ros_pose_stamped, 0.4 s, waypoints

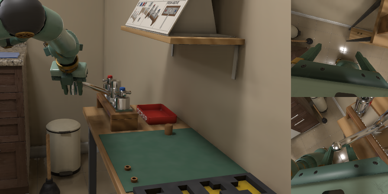R 487 -40 105, 17 55 -82, 95 -30 -1, 39. L 473 308 120, 34 0 -94, 0 -100 0, 110. Base. Camera 389 -1170 385, 30 92 -25, 95 -29 4
right_pose: {position: {x: 0.4868, y: -0.0400, z: 0.1049}, orientation: {x: -0.769, y: -0.564, z: -0.240, w: 0.180}}
right_gripper: {position: 0.0389}
left_pose: {position: {x: 0.4732, y: 0.3084, z: 0.1197}, orientation: {x: 0.985, y: -0.002, z: 0.174, w: 0.002}}
left_gripper: {position: 0.1100}
base: {forward: 0.0000, left: 0.0000, turn_left: 0.000}

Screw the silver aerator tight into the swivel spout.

right_pose: {position: {x: 0.4858, y: -0.0396, z: 0.1038}, orientation: {x: -0.843, y: -0.447, z: -0.263, w: 0.144}}
right_gripper: {position: 0.0355}
left_pose: {position: {x: 0.4734, y: 0.3084, z: 0.1196}, orientation: {x: 0.985, y: -0.002, z: 0.174, w: 0.001}}
